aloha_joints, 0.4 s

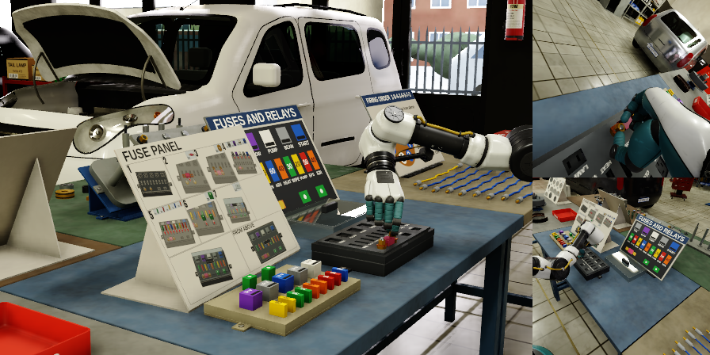R joints 41 26 65 67 -100 -77, 539 -309 58, 3 15 -99, 22 96 15, 7, tips 17 31 106, 18 62 108, 6 44 74, -10 40 66, -22 39 60. Torso joints 398. Base. Camera 1089 1041 457, -21 -96 -19, -98 21 1
[0.708, 0.451, 1.131, 1.167, -1.752, -1.348, 0.07, 0.017, 0.031, 0.106, 0.018, 0.062, 0.108, 0.006, 0.044, 0.074, -0.010, 0.040, 0.066, -0.022, 0.039, 0.060, 0.398, 0.000, 0.000, 0.000]

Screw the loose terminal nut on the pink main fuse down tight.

[0.860, 0.400, 0.879, 1.074, -1.878, -1.605, 0.07, 0.017, 0.031, 0.106, 0.018, 0.062, 0.108, 0.006, 0.044, 0.074, -0.010, 0.040, 0.066, -0.021, 0.039, 0.059, 0.398, 0.000, 0.000, 0.000]
